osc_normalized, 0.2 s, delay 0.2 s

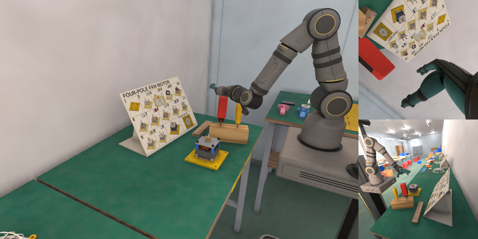R 465 -66 285, 29 -96 0, 96 29 0, 75, tips 13 -6 104, 17 80 107, 3 84 105. Base. Camera 139 938 577, 44 -80 -40, -87 -49 1

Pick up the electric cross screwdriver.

[-0.001, 0.003, -0.248, 0.000, 0.000, 0.000, -0.73, 0.000, 0.024, 0.006, -0.002, 0.009, 0.006, 0.000, -0.008, 0.006, 0.000, 0.000, 0.000]
